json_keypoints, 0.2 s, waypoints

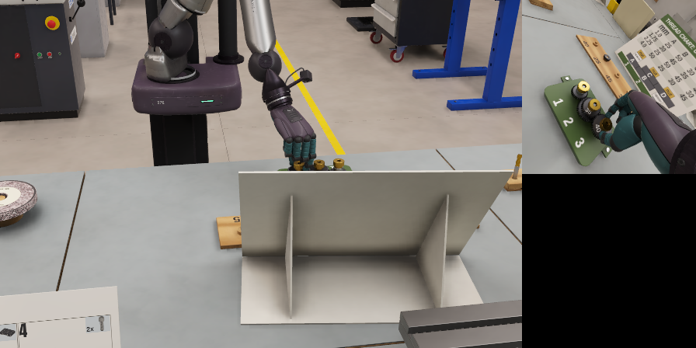R 404 293 60, 0 0 -100, 85 52 0, 16, tips 14 25 125, 17 67 125, 7 45 69, -10 42 62, -21 41 55. Base. Camera 1657 86 699, -88 8 -47, 9 100 0
{"arm": {"points": [404.4, 293.3, 179.7, 388.9, 283.9, 59.7, 419.7, 302.7, 59.7], "thumb": [14.0, 24.6, 124.6], "index": [17.0, 66.7, 125.5], "middle": [7.0, 44.8, 69.4], "ring": [-9.9, 42.0, 62.0], "little": [-21.1, 40.6, 55.5]}, "base": [0.0, 0.0, 0.000]}

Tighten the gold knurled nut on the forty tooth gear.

{"arm": {"points": [404.6, 292.9, 179.8, 391.7, 285.2, 59.8, 417.3, 300.7, 59.8], "thumb": [-1.0, 30.6, 124.6], "index": [30.0, 60.7, 125.5], "middle": [7.0, 44.7, 68.6], "ring": [-10.1, 41.9, 61.3], "little": [-20.7, 40.6, 55.5]}}
